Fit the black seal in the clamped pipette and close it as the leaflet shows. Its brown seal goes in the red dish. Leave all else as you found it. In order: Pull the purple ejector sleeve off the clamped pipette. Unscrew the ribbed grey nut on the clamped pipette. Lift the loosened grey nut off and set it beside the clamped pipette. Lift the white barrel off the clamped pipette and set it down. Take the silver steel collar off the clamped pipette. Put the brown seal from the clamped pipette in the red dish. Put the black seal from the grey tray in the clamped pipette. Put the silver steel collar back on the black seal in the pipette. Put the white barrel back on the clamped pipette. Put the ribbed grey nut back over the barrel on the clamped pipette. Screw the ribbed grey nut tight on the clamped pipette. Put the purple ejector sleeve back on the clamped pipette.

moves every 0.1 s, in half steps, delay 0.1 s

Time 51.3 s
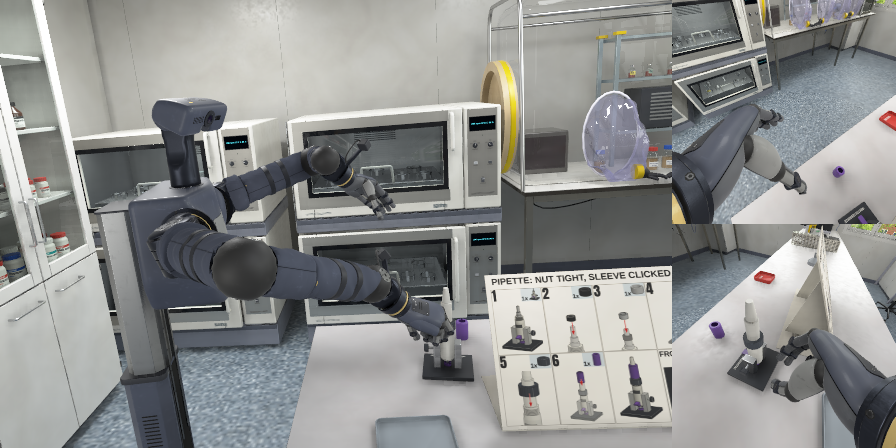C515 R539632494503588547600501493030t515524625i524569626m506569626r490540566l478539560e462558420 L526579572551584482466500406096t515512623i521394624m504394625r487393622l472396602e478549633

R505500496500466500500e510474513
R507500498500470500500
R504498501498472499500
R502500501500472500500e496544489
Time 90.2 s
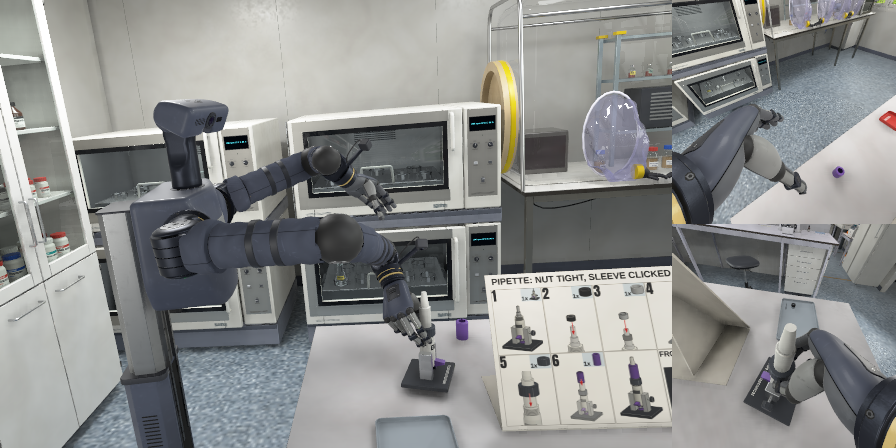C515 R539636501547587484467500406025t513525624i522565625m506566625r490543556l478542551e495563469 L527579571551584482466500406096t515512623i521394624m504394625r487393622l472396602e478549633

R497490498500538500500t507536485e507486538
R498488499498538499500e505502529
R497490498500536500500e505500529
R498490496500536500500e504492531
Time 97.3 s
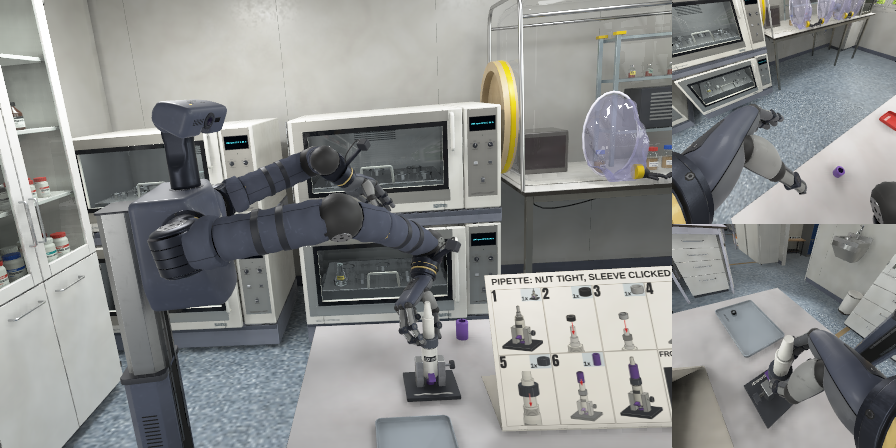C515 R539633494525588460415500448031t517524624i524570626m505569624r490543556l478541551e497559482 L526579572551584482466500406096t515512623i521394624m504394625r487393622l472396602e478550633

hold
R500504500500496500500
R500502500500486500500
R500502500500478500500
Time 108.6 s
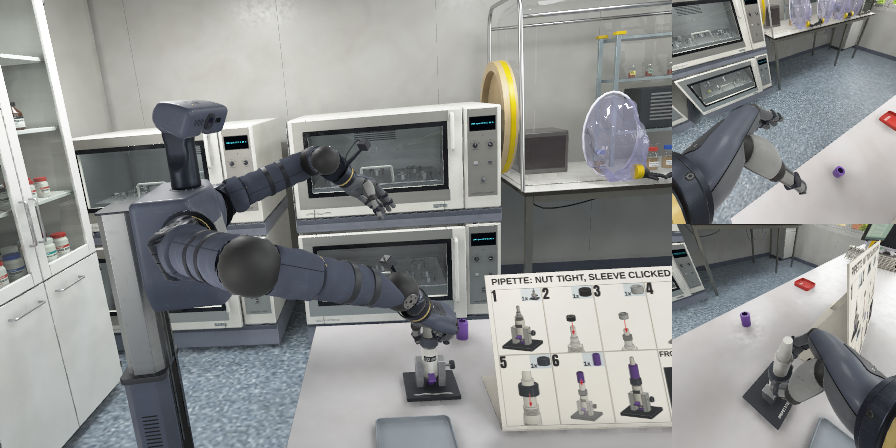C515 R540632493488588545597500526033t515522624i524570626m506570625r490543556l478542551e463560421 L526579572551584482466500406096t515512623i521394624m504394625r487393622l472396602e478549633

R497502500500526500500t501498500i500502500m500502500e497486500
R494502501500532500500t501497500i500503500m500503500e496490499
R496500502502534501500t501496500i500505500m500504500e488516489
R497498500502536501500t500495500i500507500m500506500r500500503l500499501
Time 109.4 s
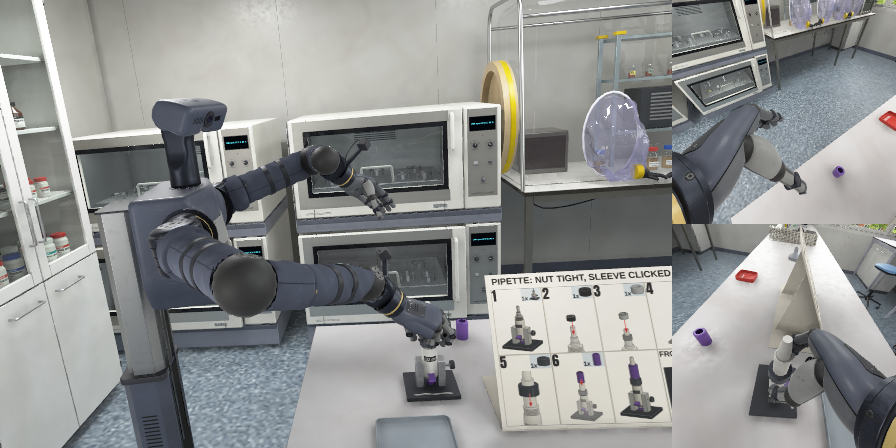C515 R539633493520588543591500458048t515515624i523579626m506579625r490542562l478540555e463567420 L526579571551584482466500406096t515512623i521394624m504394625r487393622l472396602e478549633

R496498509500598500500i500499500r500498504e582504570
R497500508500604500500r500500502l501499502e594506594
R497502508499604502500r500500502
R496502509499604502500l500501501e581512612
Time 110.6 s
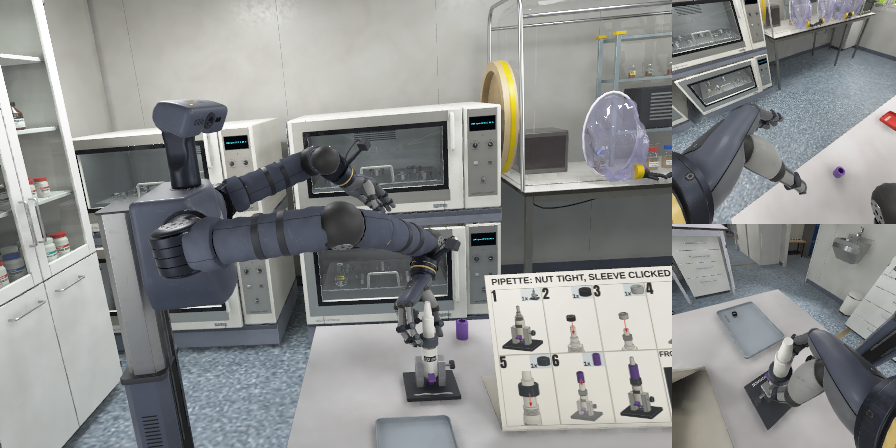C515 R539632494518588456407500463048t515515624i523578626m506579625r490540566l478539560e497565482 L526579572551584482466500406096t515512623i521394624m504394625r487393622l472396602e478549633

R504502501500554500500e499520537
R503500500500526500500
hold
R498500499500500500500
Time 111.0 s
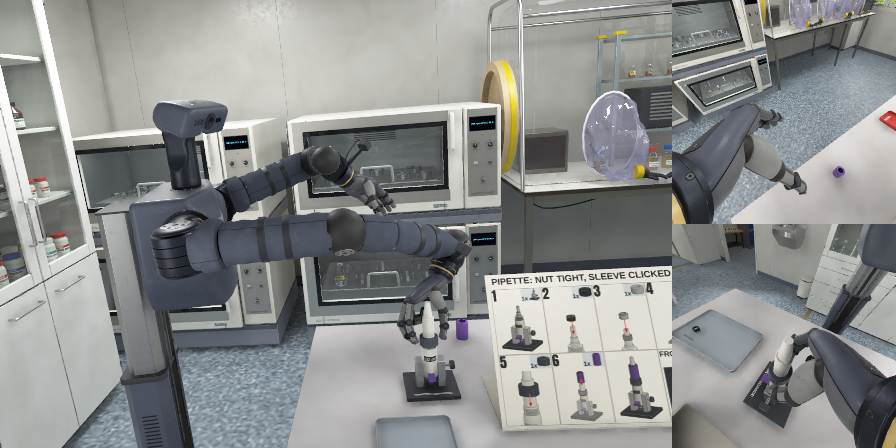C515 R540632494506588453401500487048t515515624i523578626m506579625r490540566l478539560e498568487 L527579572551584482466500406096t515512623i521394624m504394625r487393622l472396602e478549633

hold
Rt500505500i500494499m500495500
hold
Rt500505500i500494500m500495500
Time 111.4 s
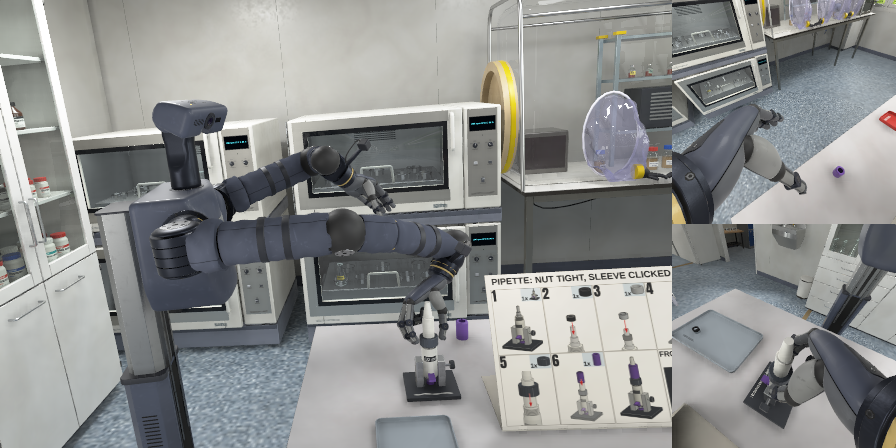C515 R539632494506588453401500487043t515517624i523575625m506576625r490540566l478539560e498568487 L526579572551584482466500406096t515512623i521394624m504394625r487393622l472396602e478549633

Rt500504500i500496500m500495500
Rt500501500m500495500
Rt501510498i500496499m500496499r500500499l500500499
Rt502525493i499489497m500491496r500500497l501501498
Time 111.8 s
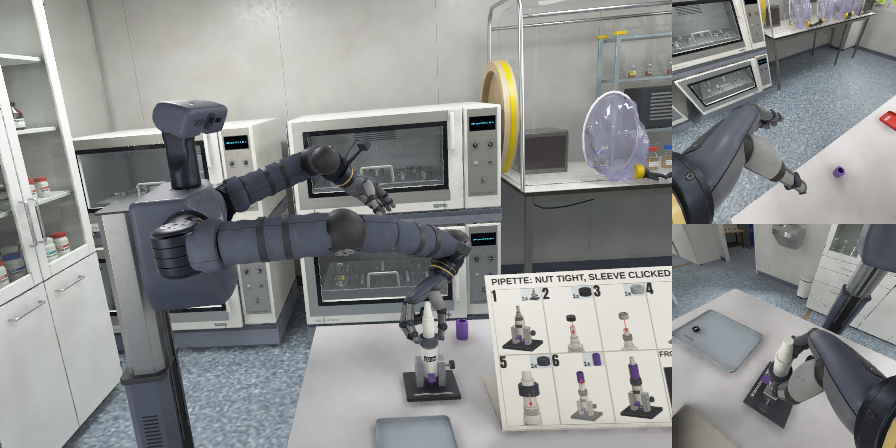C515 R539632494506588453401500487036t515520625i524571625m506571625r490540566l478539560e498568487 L526579572551584482466500406096t515512623i521394624m504394625r487393622l472396602e478549633

Rt503535488i498484496m500486494l501501497
R498498499500496500500t503532489i498485496r500500497
R496498499500478500500i498483495m500486495r500500497l501500498
R494498498500456500500t503529491i498484496m499487496r500500497l500500498
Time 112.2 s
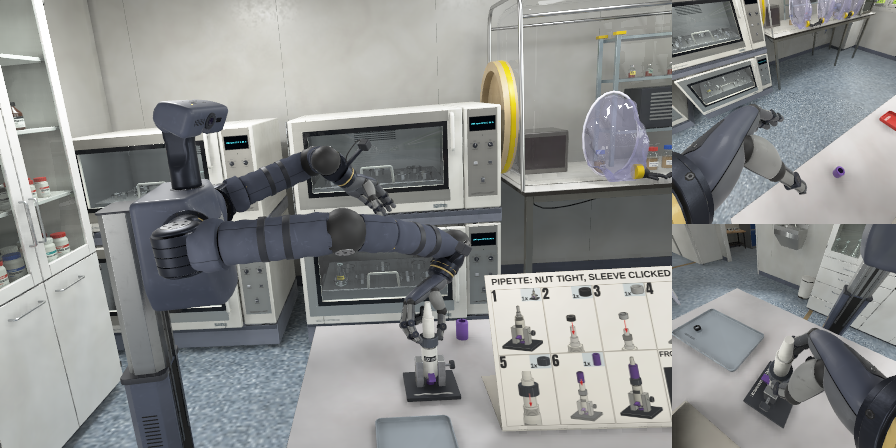C515 R540633494509588454402500480032t515523624i523570625m506570624r490540562l479540556e497566486 L527579572551584482466500406096t515512623i521394624m504394625r487393622l472396602e478549633

R492498497500432500500t503525493i499486497m499489497r500500497l500500498
R494498495500414500500t502522494i499489497m500491497r500500497l500500498
R494498495500406500500t502518496i499491498m500493498l500501498e485436456
R495498494500404500500t501513498i499493499m501495499r500501497l500501498
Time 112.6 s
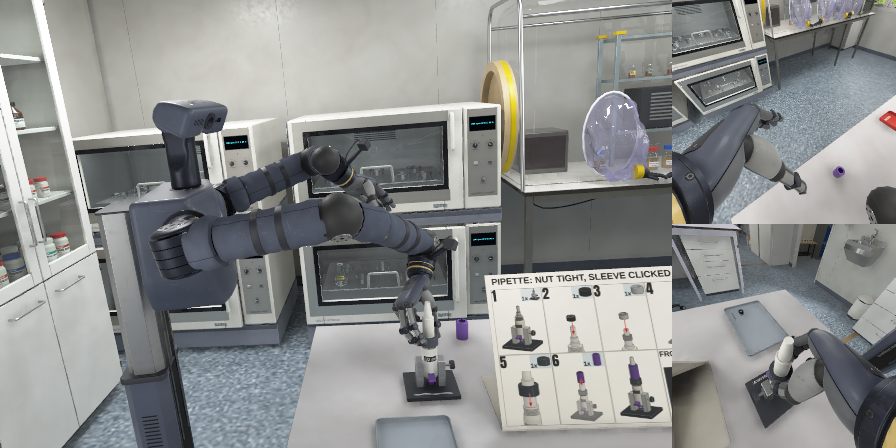C515 R539632494534588468431500427032t515522624i524570625m506570625r490540559l479540553e495554477 L526579572551584482466500406096t515512623i521394624m504394625r487393622l472396602e478549633

R496498492500404500500t501511498i499494499m500496499l500501498
R497500490500406500500t501510498e475480413
R499500492500406500500t501509498i500495499m500497499r500501499l500501499e471512390
R499500492500406500500e460538374
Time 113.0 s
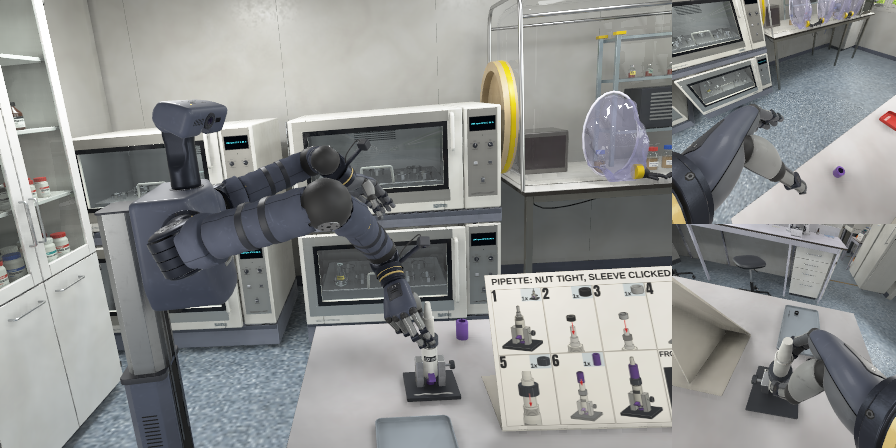C515 R539632494547588499498500400033t515522624i524570626m506570625r490541557l478541552e490550459 L526579572551584482466500406096t515512623i521394624m504394625r487393622l472396602e478549633

R502500491500406500500t501512498i499493499m500496499r500502499e446530376
R503500492500404500500t501515497i499492498m500494498e429528376
R505500494500404500500t501517496i499491498m500494498e417538382
R506500495501404498500e410548394
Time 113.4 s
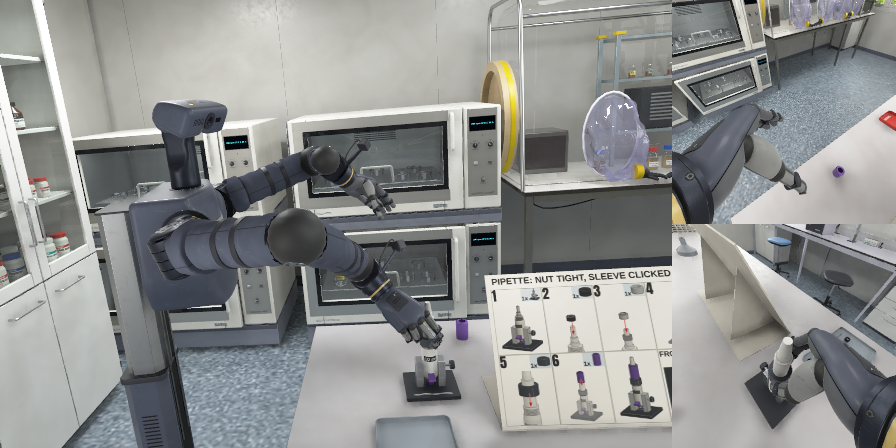C515 R539632493538589527558501418033t516522624i524571626m506570625r490543556l478542551e480555438 L526579572551584482466500406096t515512623i521394624m504394625r487393622l472396602e478549633

R506500495501404498500t501515497e414532415
R507500498501410498500r499500500e437508447
R506500499501434498500
R504500501500458500500
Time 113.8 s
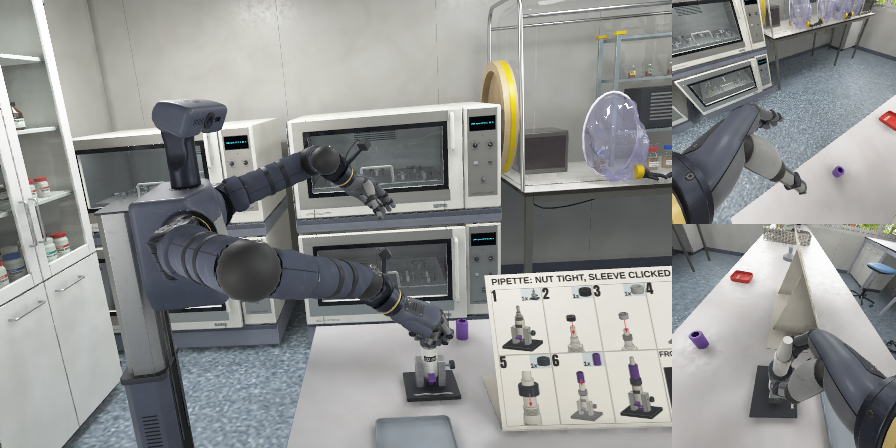C515 R539632493511588546597500477033t516523624i524571626m506570625r490543556l478542551e461560420 L526579571551584482466500406096t515512623i521394624m504394625r487393622l472396602e478549633

R503500502500468500500t500513497m500494499
R502500501502470501500i498491498m500495499
R502500501502470501500t501512497
R502500501500470500500
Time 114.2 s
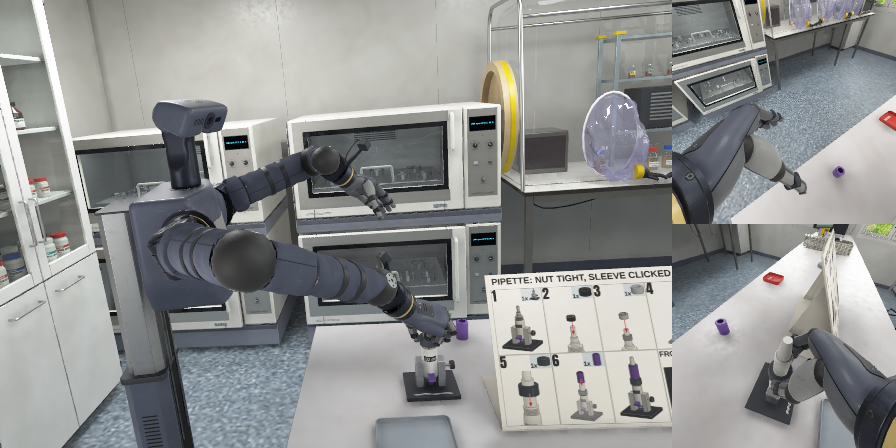C515 R540632493500588547600500499033t515523624i524571626m506571625r490543556l478542551e461557420 L527579571551584482466500406096t515512623i521394624m504394625r487393622l472396602e478549633

R502500501500472500500e510490510
R503500502500474500500t502514497m500493498
R502500501500472500500t502516496i499490497
R502500501500476500500t502518496i499489497m500493498
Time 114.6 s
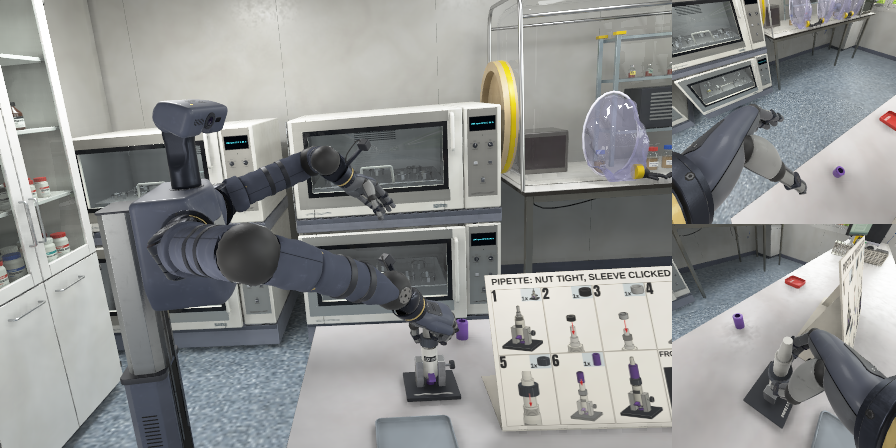C515 R540632493491588546598500520033t515522624i523570626m506570625r490543556l478542551e463555422 L526579572551584482466500406096t515512623i521394624m504394625r487393622l472396602e478549633

R500500500
Rt502520495m500492498
hold
Rt502519495
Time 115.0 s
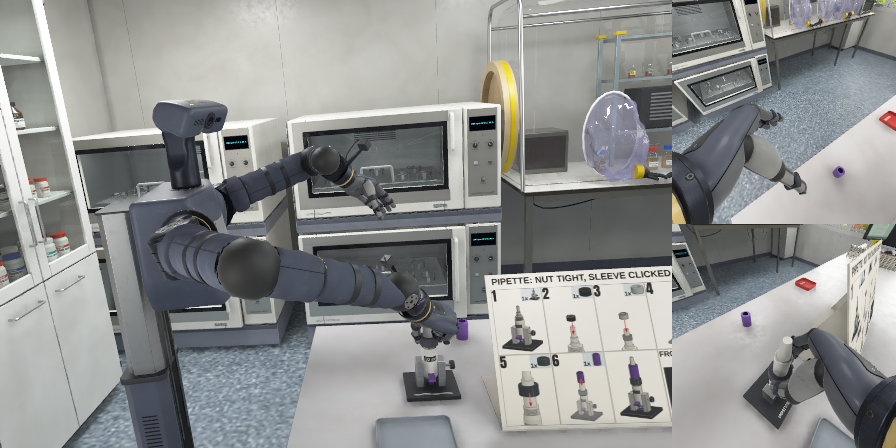C515 R540632493487588545596500527032t515523624i524570625m506570625r490543556l478542551e463560421 L527579572551584482466500406096t515512623i521394624m504394625r487393622l472396602e478549633

R499500502500504500500t501511498i499494499m500496499e497502498
R497500500500512500500t500501500i500499500m500499500e495500496
R497500500500522500500t500499500i500501500m500501500e496488499
R497502500500528500500t500497500i500503500m500502500e494486498
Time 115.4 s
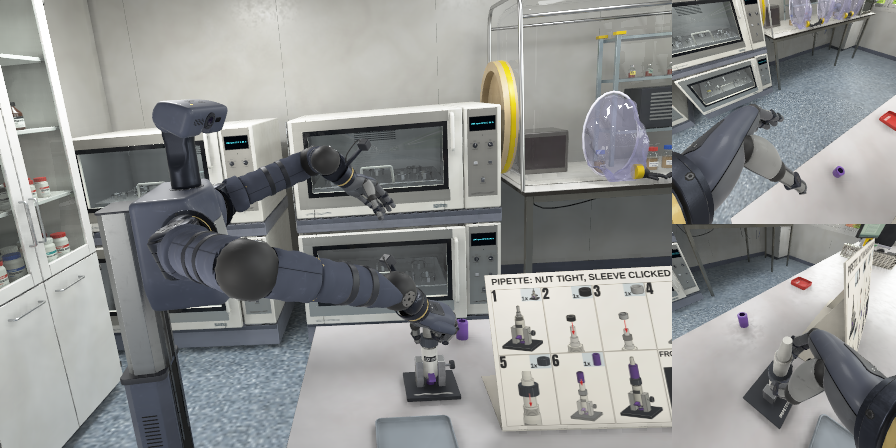C515 R540632493491588546598500518035t515521624i524571626m506571625r490543556l478542551e462559420 L526579572551584482466500406096t515512623i521394624m504394625r487393622l472396602e478549633

R494500501500532500500t501497500i500504500m500504500
R494500501500534500500t501495500i500506500m500506500r500499502l500499501
R497500500500540500500m500506500l501498503
R497500500500554500500t500497500m500504500r500498506l501497504
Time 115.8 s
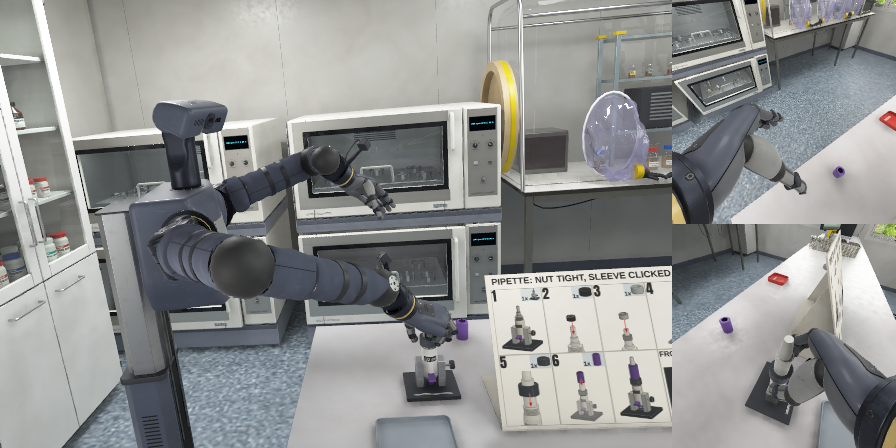C515 R539632493502588547600500496044t515517624i524577626m506576625r490542557l478541552e461559420 L526579572551584482466500406096t515512623i521394624m504394625r487393622l472396602e478549633

R497498500500562500500m500501500r500499504l501499505e516520509
R498498503500570500500
R496500505500586500500r500500502l500500503
R495502506500598500500r500500502e581504572
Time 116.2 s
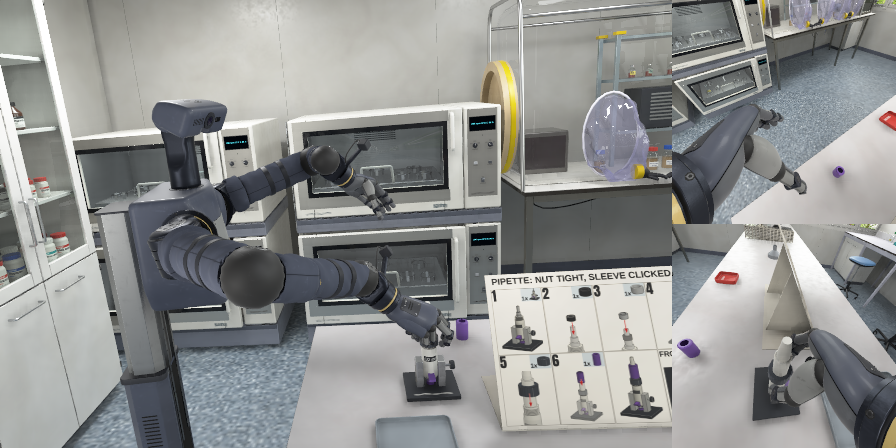C515 R539632493524588540586500449048t515515624i524578625m506578625r490541562l479539557e464564421 L526579571551584482466500406096t515512623i521394624m504394625r487393622l472396602e478549633

R496500509500602500500r500500502l500500502e593500596
R497500510499604502500r500500502
R497500510499604502500r500500502
R496504509499604502500e568498619
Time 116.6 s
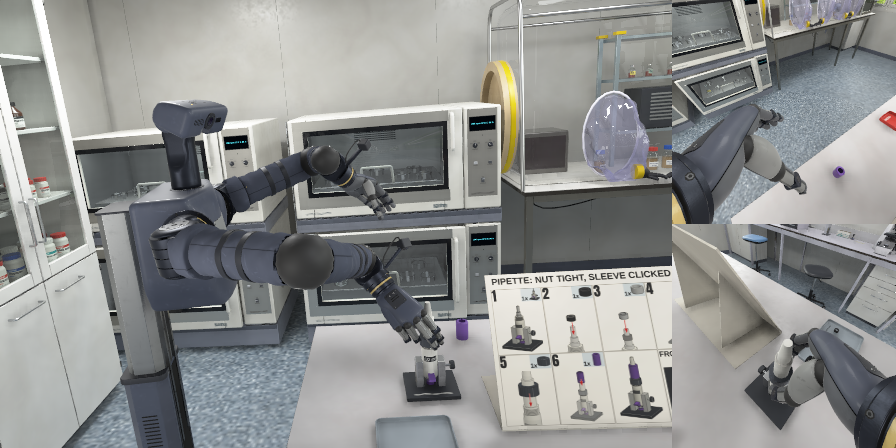C515 R539632493546588513525501403048t515515624i524578625m506578625r490541564l478539559e482565439 L527579572551584482466500406096t515512623i521394624m504394625r487393622l472396602e478549633

R497504510498604503500e556464628
R500498510498604503500e541456624
R503498510500604503500e529470615
R506498509502604501500e518500592
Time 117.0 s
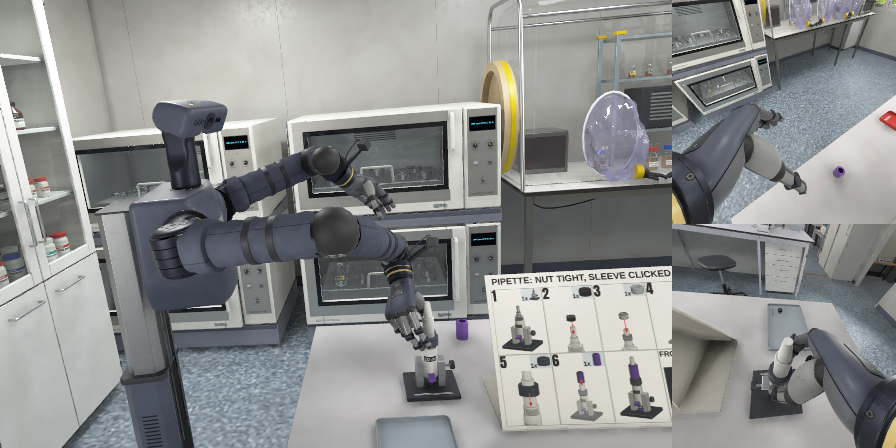C515 R539632494538588472441500419048t515515624i524578625m506578625r490541565l478539559e495560470 L526579572551584482466500406096t515512623i521394624m504394625r487393622l472396602e478549633

R505498506500602500500e512524574
R506500502502594501500e510538560
R506500502501574498500
R504500501500550500500e499518534
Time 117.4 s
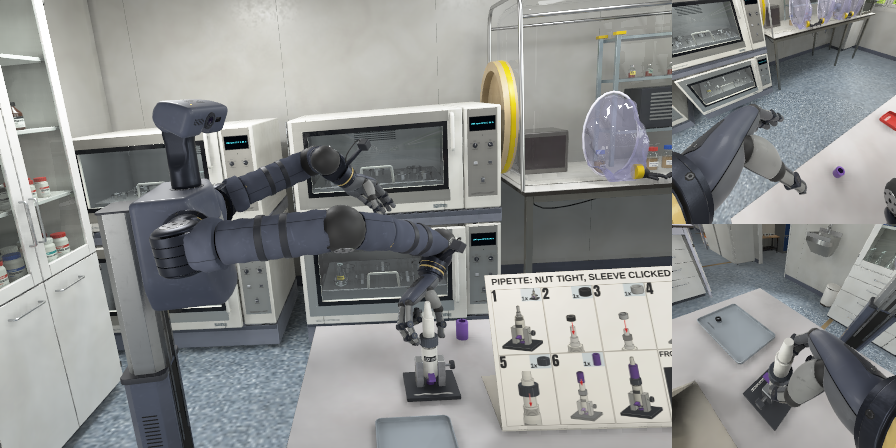C515 R539632494511588454403500476048t515515624i524578625m506578625r490541565l478539559e497567484 L527579572551584482466500406096t515512623i521394624m504394625r487393622l472396602e478549633

R503500500500524500500
R502498501
hold
hold
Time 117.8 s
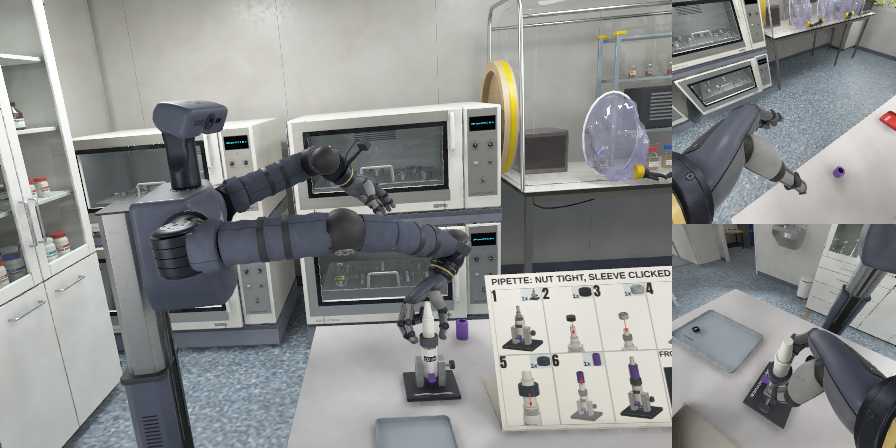C515 R539632494506588453401500487048t515515624i524578625m506578625r490541565l478539559e498568487 L526579572551584482466500406096t515512623i521394624m504394625r487393622l472396602e478549633

hold
Rt500502500i500498500m500498500
Rt500505500i500495500m500495500
Ri500495500
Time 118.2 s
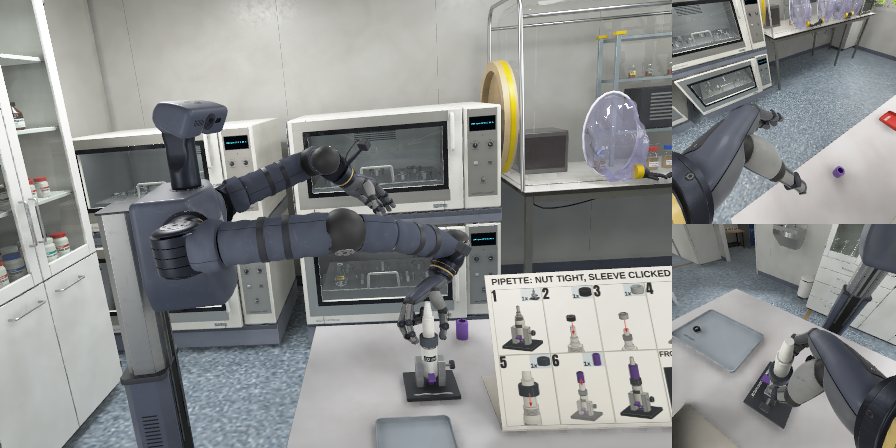C515 R539632494506588453401500487046t515516624i524577625m506577625r490541565l478539559e498567487 L527579572551584482466500406096t515512623i521394624m504394625r487393622l472396602e478549633

Rt500504500i500495500m500495500
Rt500504500i500495500m500495500
Ri500498499m500498499
Rt501516496i499493498m500494497r500500498l501500498
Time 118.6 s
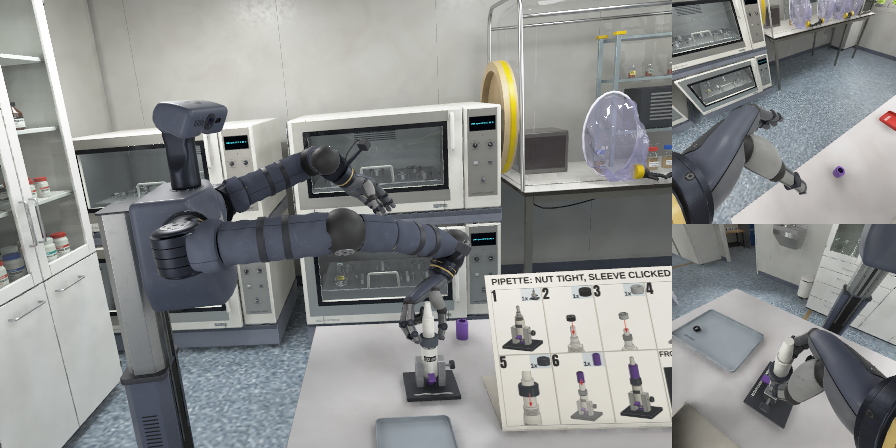C515 R539632494506588453401500487036t515520624i524571625m506571625r490541565l478539559e498567487 L526579572551584482466500406096t515512623i521394624m504394625r487393622l472396602e478549633

Rt502530491i498487496m500488495r500500497
Rt503536487i498484495m500485494l501500497
R497498500500486500500t503533488i498484496r500500497
R496498499500466500500t504534488i498482495m500484495r500500497l501500498
R492498497500442500500t503531490i498483496m500485496l501501498
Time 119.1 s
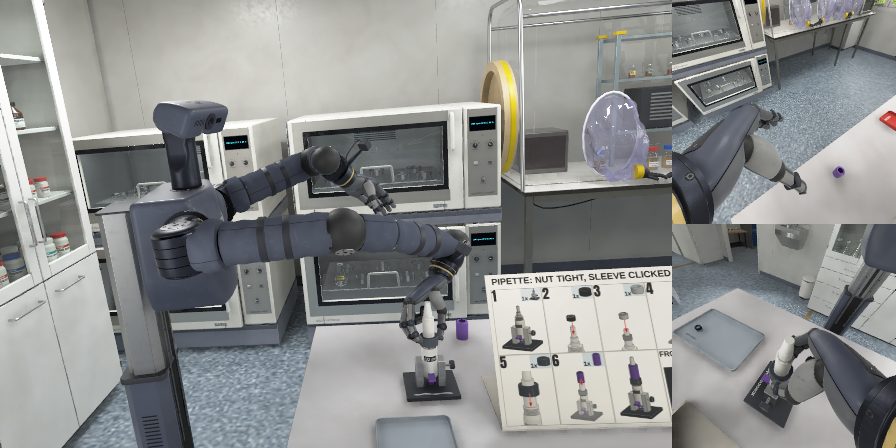C515 R540632494508588454402500482032t515523624i523570625m506570624r490541562l479539556e497567486 L527579572551584482466500406096t515512623i521394624m504394625r487393622l472396602e478549633

R491498496500418500500t503526493i499486497m500488497r500501497l500501498
R493498492500408500500t501518495i499491498m499492498l500500498
R496498492500406500500t501515496i499493498m499494498r500501497l500500498
R496500492500406500500t501513497i499494499m500496499l500501498e480444447
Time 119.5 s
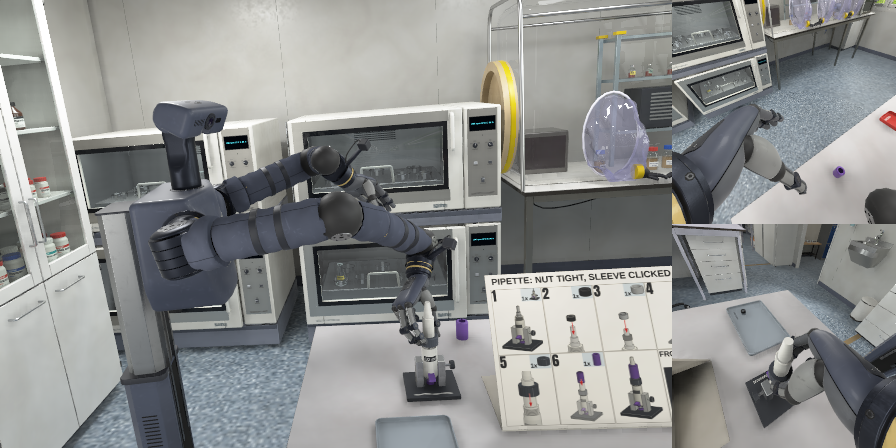C515 R539632494535588469433500426033t515522624i524570625m506570625r490541559l479540554e495553475 L526579572551584482466500406096t515512623i521394624m504394625r487393622l472396602e478549633

R496500492500406500500t502512498i500494499r500501498l500501498e477466427
R499500492499406502500t502515497i500493499m500494499e474500402
R502500491500404500500t502519496i499491498m500493498r500501499l500501499e463526379
R502500491501404498500t501516496i499492498m500494498e450534374
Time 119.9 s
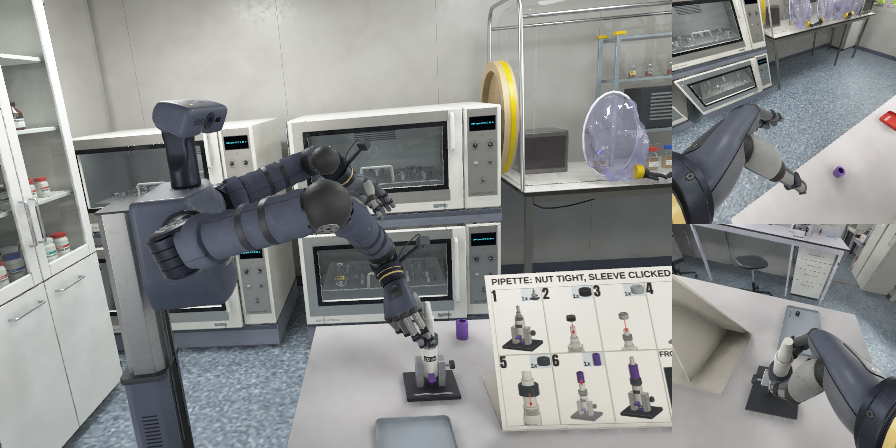C515 R539632494546588495490500400033t515522624i524570625m506570625r490542557l478541551e491549461 L526579572551584482466500406096t515512623i521394624m504394625r487393622l472396602e478549633

R503500492501406498500t502518496m500493498e436532376
R505500494500406500500t501517496e422532381
R506500495500404500500t502518496e414536392
R508500496501404498500i499491498e410540404
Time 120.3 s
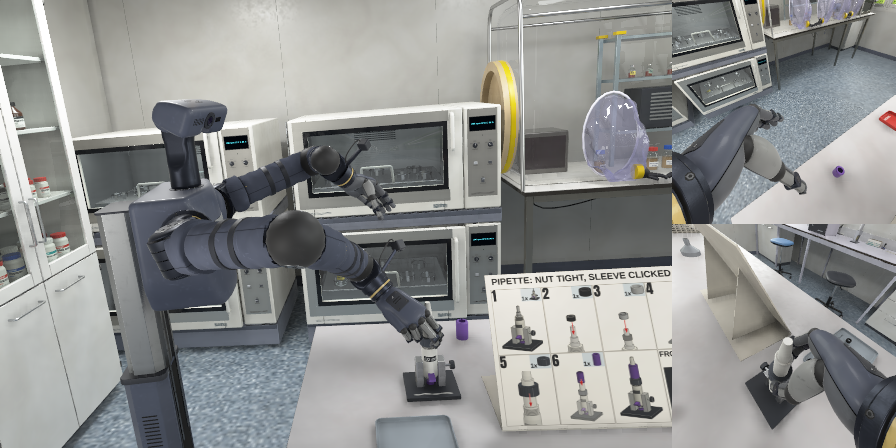C515 R539632493534589531566500425033t515522624i524570625m506570625r490543556l478542551e472558429 L526579571551584482466500406096t515512623i521394624m504394625r487393622l472396602e478549633

R507500498501406498500
R507500498501424498500
R504500501501448498500t501516496
R503500502500464500500t500515496i499491498m500494498
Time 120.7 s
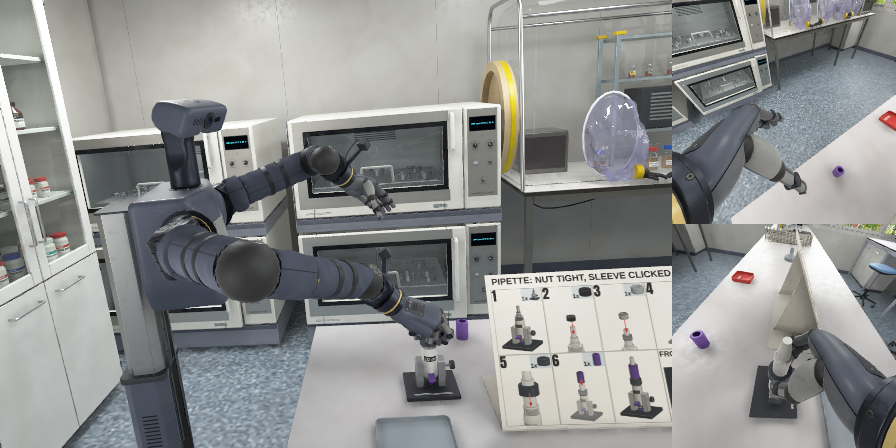C515 R539632493510588546598500478032t516522624i524570625m506570625r490543556l478542551e461560420 L526579571551584482466500406096t515512623i521394624m504394625r487393622l472396602e478549633

R503500502500468500500t500510498i499494499m500496499
R503500502500468500500t501511498
R502500501500468500500t502515497i499492498m500493498
R503500502500470500500t502513497m500494498e510488510
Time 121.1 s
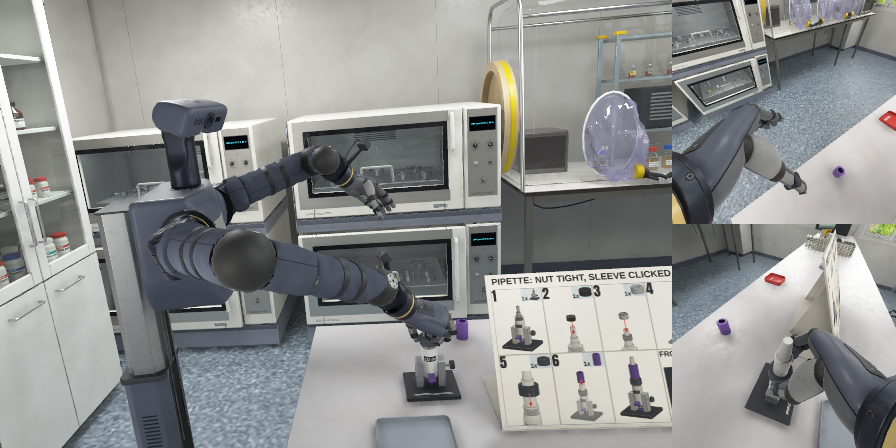C515 R540632493500588547600500500033t515522624i524571625m506570625r490543556l478542551e462556421 L526579571551584482466500406096t515512623i521394624m504394625r487393622l472396602e478549633

R503500502500472500500
R503500502500472500500t501515497
R502500501500476500500t501516497
Rt502520495i499491498m500493498
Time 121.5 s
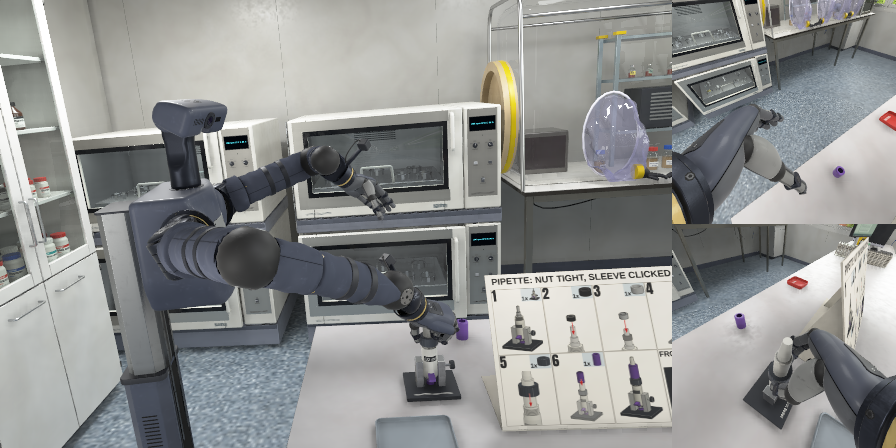C515 R540632493490588546598500522033t515521624i524570625m506569624r490543556l478542551e463558421 L526579571551584482466500406096t515512623i521394624m504394625r487393622l472396602e478549633

R499500502500496500500t501517496i499492498m500494499
hold
Rt501516497m501495499
R499500502500504500500t501509498i499495499m500497499e497504498
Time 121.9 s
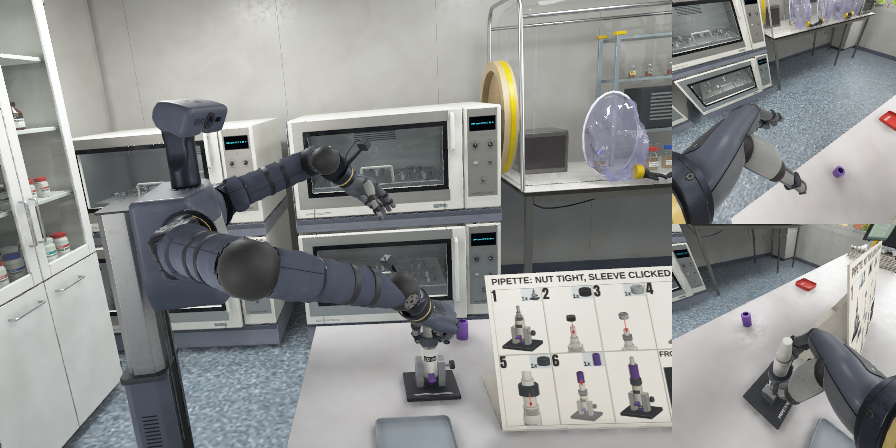C515 R540632493487588545596500528033t515522624i524570625m505570625r490543556l478542551e463561421 L526579572551584482466500406096t515512623i521394624m504394625r487393622l472396602e478549633

R499500502500512500500t500501500i500499500m500499500e495502496
R497500500500522500500t500499500i500501500m499501500e496488499
R494500501500530500500t501498500i500503500m500503500e492488497
R494500501500534500500t501497500i500504500m500504500e490504493
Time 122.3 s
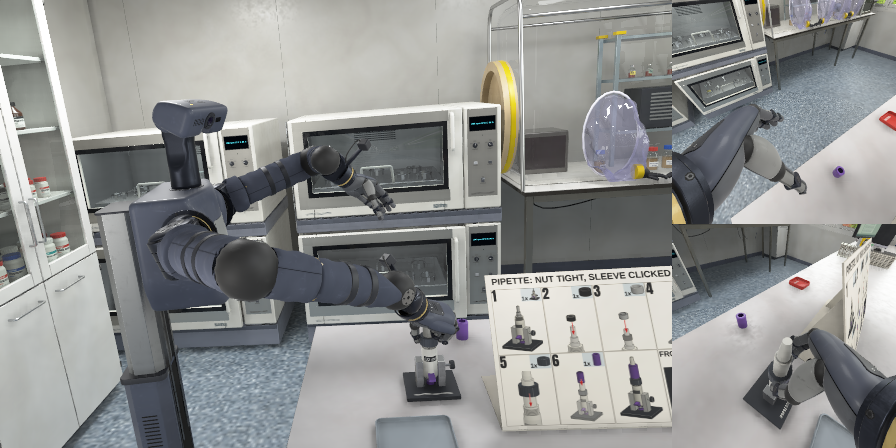C515 R540632493491588546598500519035t515520624i524571625m506570625r490543556l478542551e462560420 L526579572551584482466500406096t515512623i521394624m504394625r487393622l472396602e478549633

R497500500500534500500t500495500i500506500m500506500r500499502l500499501
R497502500499542502500m500505500r500499504l501498503e491536488
R496502499499558502500l501498505
R496500499500570500500m501501500r500499506l500500504
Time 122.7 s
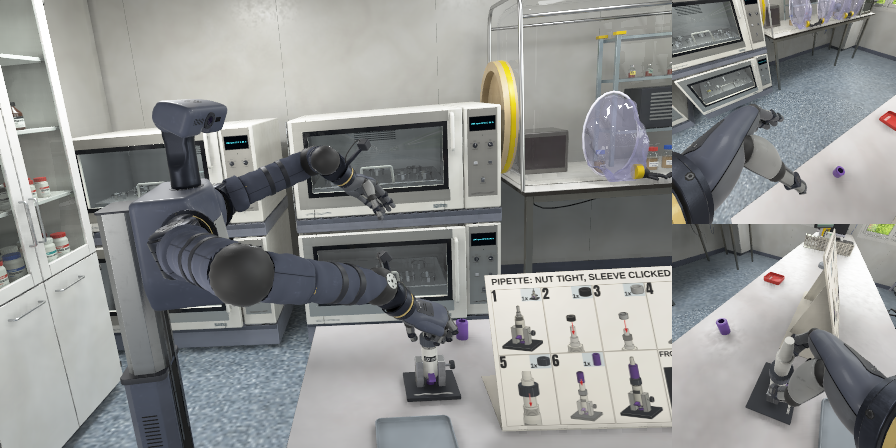C515 R539632493506589546599501485047t515516624i524577625m505578625r490542559l478540553e460566418 L526579572551584482466500406096t515512623i521394624m504394625r487393622l472396602e478549633

R496496505501580498500l500499502
R497498508501594498500r500499505l500500502e571504556
R497500508498602499500r500500502
R497500508497602500500r500500502l500500502
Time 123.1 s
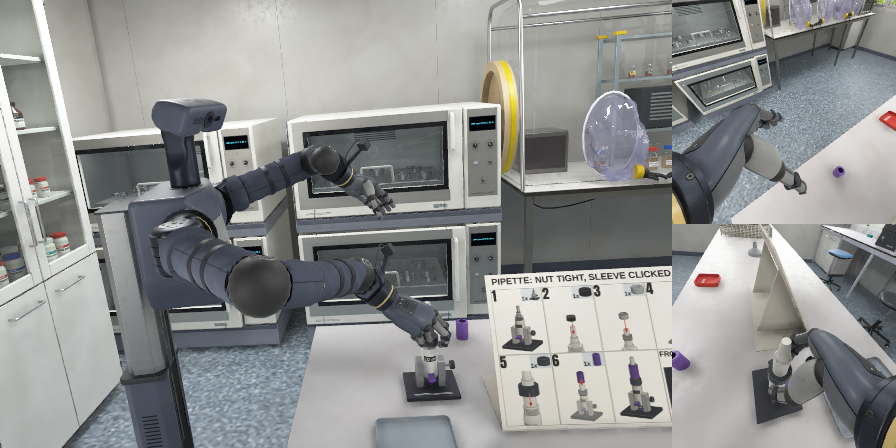C515 R539632493530588537576501435048t515515624i524578625m506578625r490540564l478539556e468568424 L526579571551584482466500406096t515512623i521394624m504394625r487393622l472396602e478549633

R496502509499602502500
R497502510499604502500l500500502e577498616 Le498500499
R497502510499604502500e567468624
R500498510498602503500l501500501e553452625
